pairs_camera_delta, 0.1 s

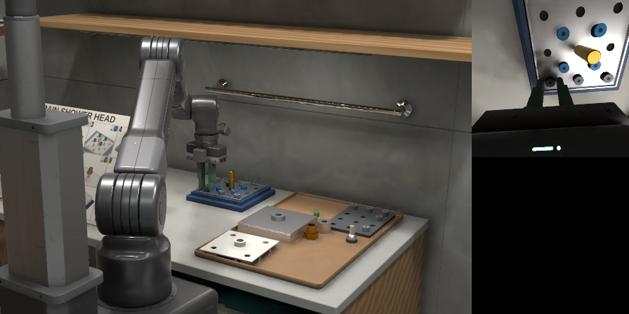R -84 79 2041, -1 96 27, 85 15 -51, 22. Base. Camera 677, 1 -96 -27

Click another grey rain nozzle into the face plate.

position x=+8 y=-12 z=-7 rotation rx=-0.1 ry=+0.0 rz=+0.1 | base forward=+0 left=+0 turn_left=+0.0
